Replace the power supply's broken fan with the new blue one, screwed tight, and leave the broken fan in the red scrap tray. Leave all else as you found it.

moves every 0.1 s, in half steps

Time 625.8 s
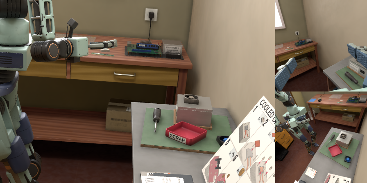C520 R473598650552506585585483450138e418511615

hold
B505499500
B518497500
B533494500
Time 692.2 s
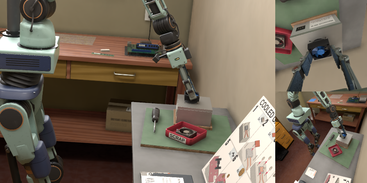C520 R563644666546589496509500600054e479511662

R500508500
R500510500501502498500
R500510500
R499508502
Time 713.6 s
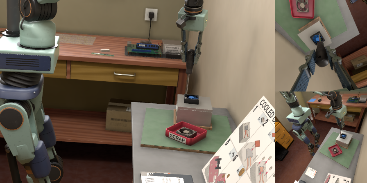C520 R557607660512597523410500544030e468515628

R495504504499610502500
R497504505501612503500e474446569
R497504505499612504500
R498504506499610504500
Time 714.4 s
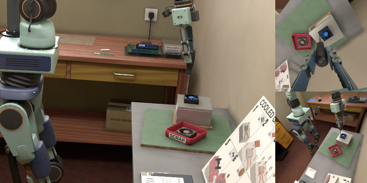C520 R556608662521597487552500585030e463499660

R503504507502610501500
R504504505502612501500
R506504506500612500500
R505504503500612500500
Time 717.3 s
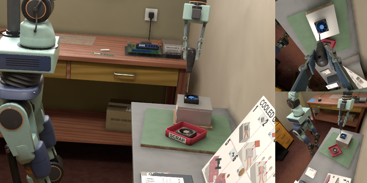C520 R558606662499597475600500494030e478510674

R494498501502392501500
R494498498500392500500e451460461
R495500497499390502500
R496500495501390503500
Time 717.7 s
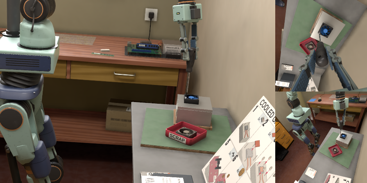C520 R556606662517597482572501570030e467501667

R496500495502390501500
R497500493500392500500
R499498494500390500500
R501500496499390502500e492514421
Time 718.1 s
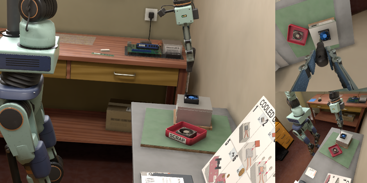C520 R556606661525597500498500600030e461499655

R502502494500390500500
R503500492502390501500
R503500495502388501500
R505502496500390500500
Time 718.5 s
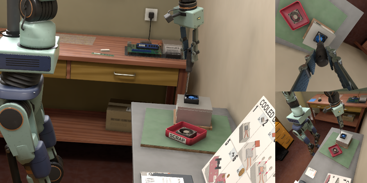C520 R557606660516597519425499567030e463506637

R505500496500390500500
R506500499500388500500
R507502500501388498500
R506502502501390498500
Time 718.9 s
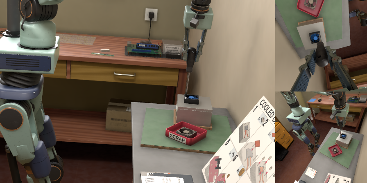C520 R558605660497597525400499490030e473520628

R503502502498388499500
R505502503498388499500e558560524
R504500505500392500500
R502500504500392500500
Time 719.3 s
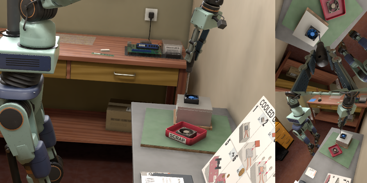C520 R559605660481597517433500426030e486533633

R503502507498396499500
R503502507498400499500
R501504506500420500500
R499504502502442501500
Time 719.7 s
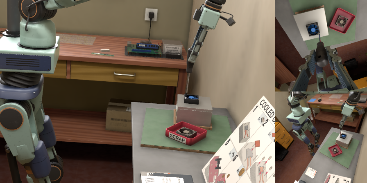C520 R559606661475597501496500400030e491537641

R500506500501468498500
R501506503501488498500
R500504500
R500504500
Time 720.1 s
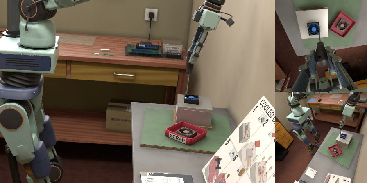C520 R559607661475597498511500401030e492537641

hold
hold
R500502500500512500500
R501502498500526500500e499508490
R501502496500550500500
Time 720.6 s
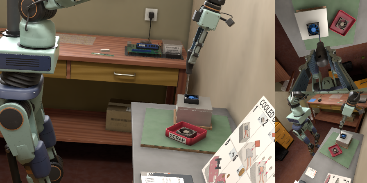C520 R559607661475597500502500400030e492538640

R501502496500574500500
R499502494500594500500
R498502496500606500500
R496502495500612500500
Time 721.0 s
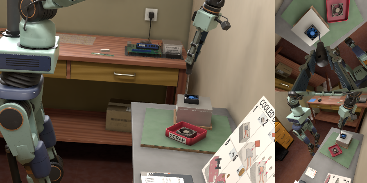C520 R559607660478597513449500414030e487535634

R495502497500612500500e446454458
R497502498500612500500
R497502501499612502500
R497502501499612502500
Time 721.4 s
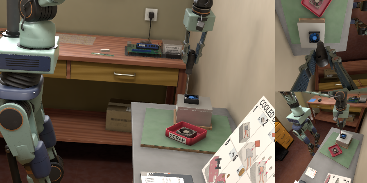C520 R558607660498597525400501491030e474523627

R497502501499612502500
R496502499501612503500
R496502502501612503500e464440551
R497502505499610504500
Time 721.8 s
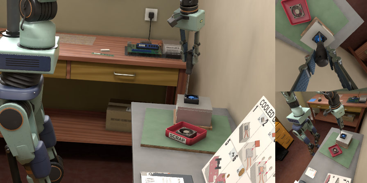C520 R557608660518597519427500568030e464508635

R497502505499612504500
R498502506501612503500
R498502506501612503500
R500502507501612503500
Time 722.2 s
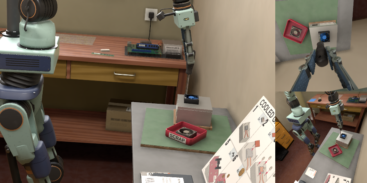C520 R556608661525597500501500600030e461499653

R502502508502614501500
R503502507502612501500e531512556
R504502505502612501500
R506502502503612499500
